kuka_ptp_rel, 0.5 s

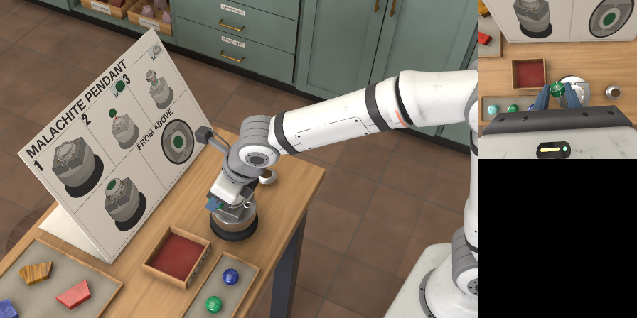R joints -23 9 115 -8 34 -163, 540 183 124, 38 7 -92, 20 -98 1, 30. Torso joints 424. Camera 105 712 1039, 38 -53 -76, -81 -59 0

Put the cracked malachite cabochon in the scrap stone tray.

PTP_REL {A1 -6.84, A2 10.95, A3 -6.42, A4 -1.54, A5 -5.00, A6 1.38}
GRIP(20.1)
